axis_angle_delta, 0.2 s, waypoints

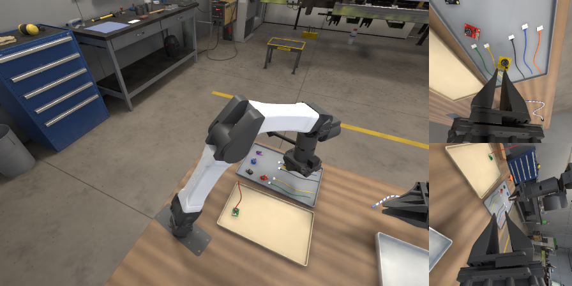R 374 -152 169, -10 91 -40, 16 42 90, 19. L 435 114 80, 3 -13 -99, 91 -40 8, 12. Camera -95 50 649, 57 43 -70, 61 -80 0

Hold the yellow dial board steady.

right position: -0.5 0.9 -0.2; rotation: 0.09 -0.47 0.88 3.1
left position: -1.9 -5.1 1.9; rotation: -0.30 -0.22 -0.93 13.2; gripper: 0.9
